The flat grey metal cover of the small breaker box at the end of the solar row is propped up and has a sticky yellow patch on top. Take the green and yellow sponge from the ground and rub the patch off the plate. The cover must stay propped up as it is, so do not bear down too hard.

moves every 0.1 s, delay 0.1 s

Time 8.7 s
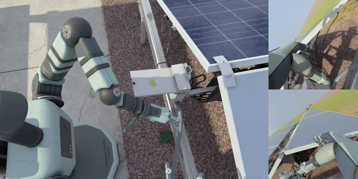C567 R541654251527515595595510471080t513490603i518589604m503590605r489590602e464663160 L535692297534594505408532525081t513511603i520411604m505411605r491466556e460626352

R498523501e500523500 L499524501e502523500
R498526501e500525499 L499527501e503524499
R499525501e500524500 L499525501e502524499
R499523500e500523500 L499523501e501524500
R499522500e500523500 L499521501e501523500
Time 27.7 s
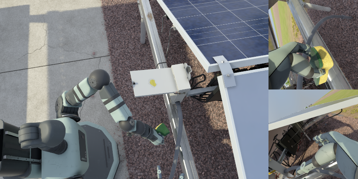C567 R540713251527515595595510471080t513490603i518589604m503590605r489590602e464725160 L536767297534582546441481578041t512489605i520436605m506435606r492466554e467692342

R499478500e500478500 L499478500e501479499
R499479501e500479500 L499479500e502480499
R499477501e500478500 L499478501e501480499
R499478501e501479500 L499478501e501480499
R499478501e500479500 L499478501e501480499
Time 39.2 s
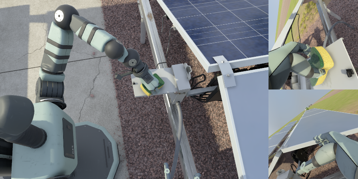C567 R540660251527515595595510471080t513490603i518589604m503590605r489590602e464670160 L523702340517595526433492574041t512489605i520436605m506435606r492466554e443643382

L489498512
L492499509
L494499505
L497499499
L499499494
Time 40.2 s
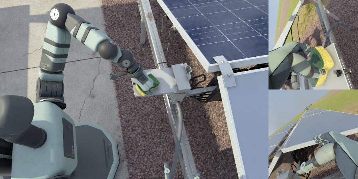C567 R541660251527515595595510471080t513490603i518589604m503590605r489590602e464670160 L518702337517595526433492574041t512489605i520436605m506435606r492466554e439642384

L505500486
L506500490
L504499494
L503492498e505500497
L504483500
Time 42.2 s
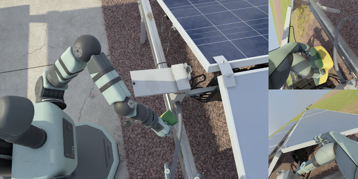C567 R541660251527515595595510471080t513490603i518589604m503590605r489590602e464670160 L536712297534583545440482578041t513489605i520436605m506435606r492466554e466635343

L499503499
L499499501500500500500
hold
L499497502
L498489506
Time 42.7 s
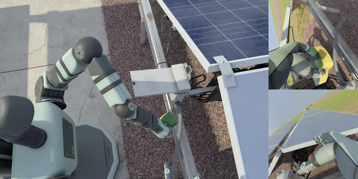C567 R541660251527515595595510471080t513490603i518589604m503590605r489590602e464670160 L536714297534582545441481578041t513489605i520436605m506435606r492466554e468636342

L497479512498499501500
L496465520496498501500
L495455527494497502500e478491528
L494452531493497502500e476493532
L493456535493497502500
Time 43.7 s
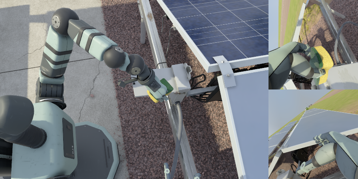C567 R540660251527515595595510471080t513490603i518589604m503590605r489590602e464670160 L529687328523592530435491576041t513489605i520436605m506435606r492466554e447633368

L477524532496497505500e485520531
L479526520498498503500
L484524511499499502500
L491519505
L495513501
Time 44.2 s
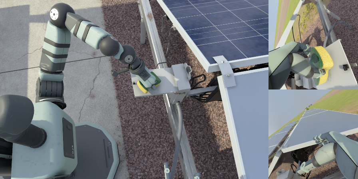C567 R540660251527515595595510471080t513490603i518589604m503590605r489590602e464670160 L519699340516595526433491574041t513489605i520436605m506435606r492466554e439642383

L497506498
L498502497
L501500501
L504501506
L502500504
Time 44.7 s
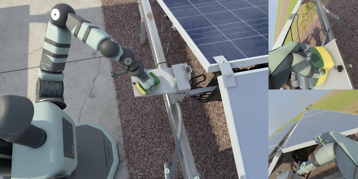C567 R541660251527515595595510471080t513490603i518589604m503590605r489590602e464670160 L519701340516595526433491574041t513489605i520436605m506435606r492466554e439643384

L498499500
L497499501
L499500505
L500500508
L500500508
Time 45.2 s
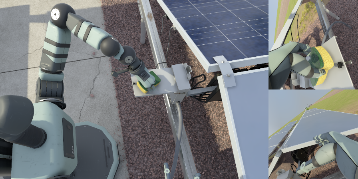C567 R540660251527515595595510471080t513490603i518589604m503590605r489590602e464670160 L519702342516595526433491574041t512489605i520436605m506435606r492466554e439643384

L498499504
L497499500
L497499501
L498499505
L499500504
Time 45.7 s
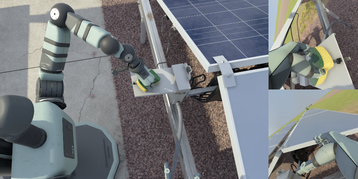C567 R541660251527515595595510471080t513490603i518589604m503590605r489590602e464670160 L519702344516595526433491574041t512489605i520436605m506435606r492466554e438644385

L501500500
hold
L499499500
L497499502
hold
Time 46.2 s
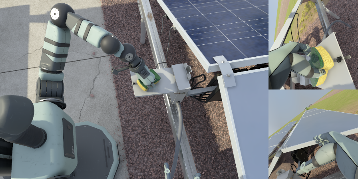C567 R541660251527515595595510471080t513490603i518589604m503590605r489590602e464670160 L519702344516595526433491574041t512489605i520436605m506435606r492466554e438644385

L500500500
L502500499
L501500502
L498499505
L496499503
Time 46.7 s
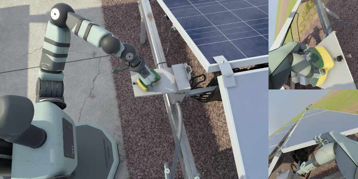C567 R541660251527515595595510471080t513490603i518589604m503590605r489590602e464670160 L520702345516595526433491574041t512489605i520436605m506435606r492466554e438644385

L496499498
L499500492
L503500488
L504500486
L503500486
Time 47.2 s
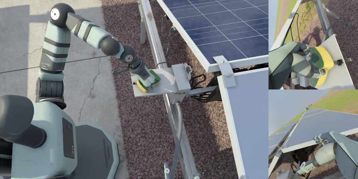C567 R541660251527515595595510471080t513490603i518589604m503590605r489590602e464670160 L520702342516595526433491574041t513489605i520436605m506435606r492466554e439643385

L503500487
L503500487
L504500487
L504500487
L505500490
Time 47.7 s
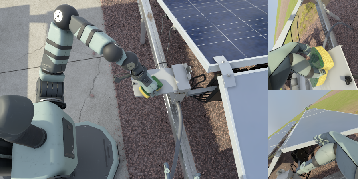C567 R541660251527515595595510471080t513490603i518589604m503590605r489590602e464670160 L522702336516595526433491574041t513489605i520436605m506435606r492466554e443641380

L504500495
L498499501
L492498505
L494499504
L500499500
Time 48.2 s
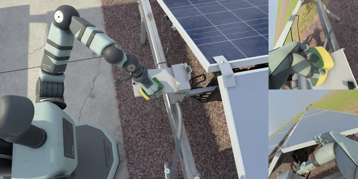C567 R541660251527515595595510471080t513490603i518589604m503590605r489590602e464670160 L522702334516595526433491574041t512489605i520436605m506435606r492466554e444640379

L504493499
L504484498500501499500
L507472496501501497500e501492491
L511464491503502496500e504488484
L515467479505502495500
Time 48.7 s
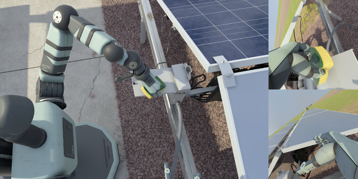C567 R541660251527515595595510471080t513490603i518589604m503590605r489590602e464670160 L525694333519594527434492574041t513489605i520436605m506435606r492466554e444638377

L516477467506503494500
L514493458507503494500
L511508456507503495500
L508523460507503497500
L506532465507503497500
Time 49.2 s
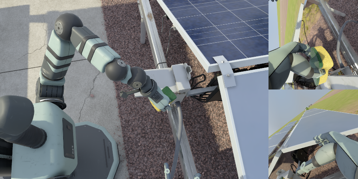C567 R541660251527515595595510471080t513490603i518589604m503590605r489590602e464670160 L533689314528589537437488577041t513489605i520436605m506435606r492466554e451631361

L504538470506503498500
L503540474506503498500e526510475
L503537479505502498500e524512478
L502532483504502499500
L501524488503501499500
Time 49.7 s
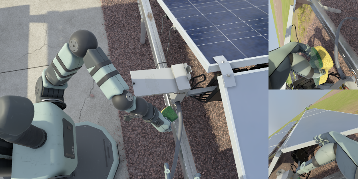C567 R541660251527515595595511471080t513490603i518589604m503590605r489590602e464670160 L536708300533583545440482578041t513489605i520436605m506435606r492466554e463634347

L500517493502501499500
L499509497
hold
hold
hold
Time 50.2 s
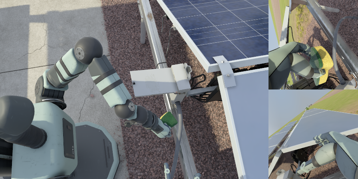C567 R541660251527515595595510471080t513490603i518589604m503590605r489590602e464670160 L536714297534582546441480578041t513489605i520436605m506435606r492466554e468636342

hold
hold
hold
L499498501
hold
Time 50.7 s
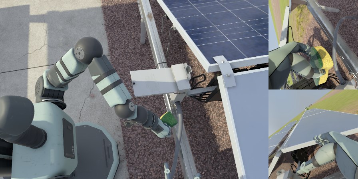C567 R541660251527515595595510471080t513490603i518589604m503590605r489590602e464670160 L536714297534582546441480578041t513489605i520436605m506435606r492466554e468636342

L499499501
hold
hold
L499500501
R498502501 L499502501
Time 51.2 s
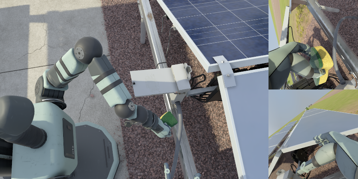C567 R541660251527515595595510471080t513490603i518589604m503590605r489590602e464670160 L536714297534582546441480578041t513489605i520436605m506435606r492466554e468636342

R498506501e500506500 L499506501e502508501
R499510501e500511500 L499510501e501513501
R499512501e501514501 L499513501e500516500
R499515501e501516501 L499515500e500517499
R499518501e501520500 L498518500e501520499
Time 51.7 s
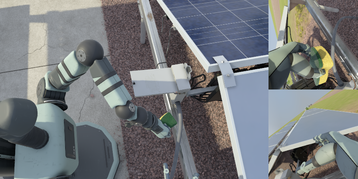C567 R541664251527515595595510471080t513490603i518589604m503590605r489590602e464673160 L536718298534582546441480578041t513489605i520436605m506435606r492466554e468640342

R499521500e500522500 L499521500e501522500
R499525500e500524499 L499525501e502524500
R498526501e500524499 L499526501e503524499
R499523501e500522500 L499523501e502523499
R499521501e500521500 L499521501e501522499
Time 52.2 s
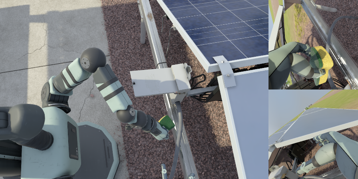C567 R540678251527515595595510471080t513490603i518589604m503590605r489590602e464685160 L536731297534582546441480578041t513489605i520436605m506435606r492466554e468652342

R499520501e501521500 L499520501e501522500
R498520501e501521500 L499521501e501522500
R499519501e500521500 L499519500e500522500
R499521501e500522500 L499522500e501523499
R499521501e501522500 L499521500e501522499
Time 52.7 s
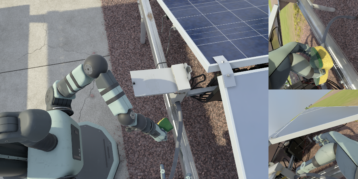C567 R541689251527515595595510471080t513490603i518589604m503590605r489590602e464696160 L536742297534582546441480578041t513489605i520436605m506435606r492466554e468663342

R499520500e500521500 L499520501e501521500
R499519500e500520500 L499518501e500521500
R498520501e500521500 L499520501e500522500
R498521501e501522500 L499521501e500523500
R499522501e501523500 L499522501e501523499
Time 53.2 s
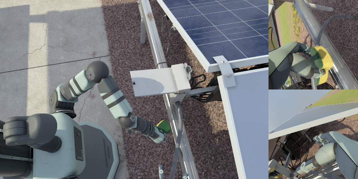C567 R540700251527515595595510471080t513490603i518589604m503590605r489590602e464707160 L536753298534582546441480578041t513489605i520436605m506435606r492466554e468674342

R499521501e501522500 L499521500e501523499
R499520501e501521500 L499521500e501522499
R499519501e500521500 L499520500e501522500
R499521500e500522500 L499522501e501522500
R499522500e500522500 L500522501e501523500
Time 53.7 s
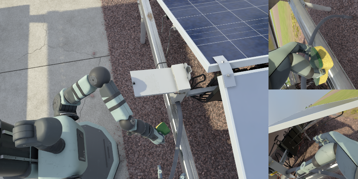C567 R540711251527515595595510471080t513490603i518589604m503590605r489590602e464718160 L536765297534582546441480578041t513489605i520436605m506435606r492466554e468685342

R499521501e500522500 L500521501e500522500
R499521501e501522500 L499521500e501523500
R499521501e501522500 L499521500e501522500
R499520500e500521500 L499520500e501521500
R499519501e500520500 L499519501e500520500
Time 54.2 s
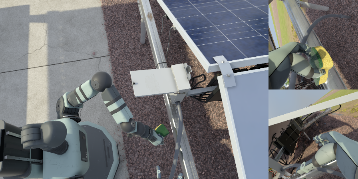C567 R541723251527515595595510471080t513490603i518589604m503590605r489590602e464730160 L536776297534582546441480578041t513489605i520436605m506435606r492466554e469697342

R499518501e500520500 L499519501e500521500
R499520501e500521500 L499520501e500522500
R499521500e500522500 L500521500e500522500
R499522500e500522500 L499521500e501522500
R499519501e501521500 L499519501e500521500
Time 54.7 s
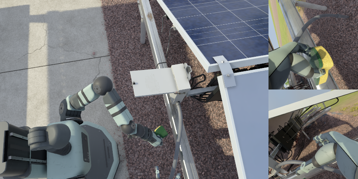C567 R540734251527515595595510471080t513490603i518589604m503590605r489590602e464741160 L536787297534582546441480578041t513489605i520436605m506435606r492466554e468708342

R499520501e501521500 L499520501e500522500
R499521501e500522500 L500522501e501523499
R499522500e500522500 L500523500e501523499
R499520500e500522500 L499521500e501522500
R499520501e501521500 L499520500e501522500
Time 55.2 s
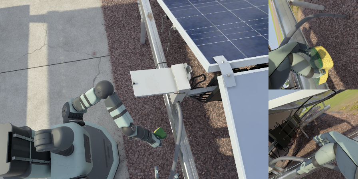C567 R540745251527515595595510471080t513490603i518589604m503590605r489590602e464752160 L536799298534582546441480578041t513489605i520436605m506435606r492466554e468719342

R499520501e501521500 L499520501e500521500
R499520501e500521500 L499520501e500521500
R499519500e500521500 L499519500e500521500
R499517500e500520501 L500517500e500521500
R499515501e501518501 L500515500e498520500
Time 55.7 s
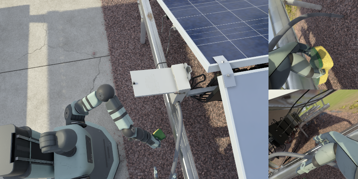C567 R540755251527515595595510471080t513490603i518589604m503590605r489590602e464763160 L536809298534582546441480578041t513489605i520436605m506435606r492466554e468730342

R499511501e501514501 L499511501e499515500
R499508501e501509501 L499507501e500510500
R499504501 L499504500e501505500
hold
hold
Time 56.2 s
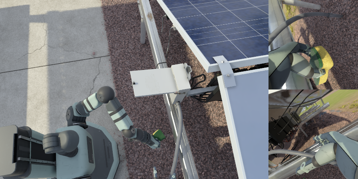C567 R540760251527515595595510471080t513490603i518589604m503590605r489590602e464769160 L536814298534582546441480578041t513489605i520436605m506435606r492466554e468736342

hold
hold
R499501500 L500501501
R499505500e500507500 L500505501e501507500
R499513500e500514500 L499513500e500514500
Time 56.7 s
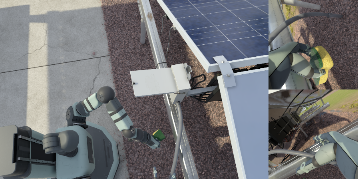C567 R540760251527515595595510471080t513490603i518589604m503590605r489590602e464769160 L536814298534582546441480578041t513489605i520436605m506435606r492466554e468736342

R500520501e500520500 L499521500e501521499
R500525501e500524500 L500525500e502524499
R499527501e500525499 L500527501e502525499
R499526500e500525499 L499525501e502524500
R499520500e500522500 L499520500e501522500
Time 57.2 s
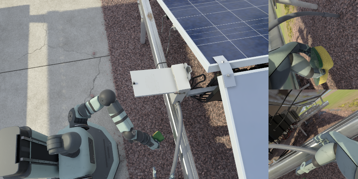C567 R540773251527515595595511471080t513490603i518589604m503590605r489590602e464780160 L536826298534582546441480578041t513489605i520436605m506435606r492466554e468746342

R499519500e500521500 L500520500e500522500
R499521501e500522500 L500522500e501523500
R500521501e501522500 L499522501e500522500
R499520501e501522500 L499520501e500521500
R499518500e500520500 L499518501e499521500
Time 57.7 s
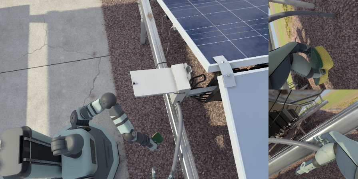C567 R540783251527515595595510471080t513490603i518589604m503590605r489590602e464791160 L536836298534582546441480578041t513489605i520436605m506435606r492466554e469758342

R499513500e500517501 L500513500e498519500
R499505500
hold
R499499501
hold
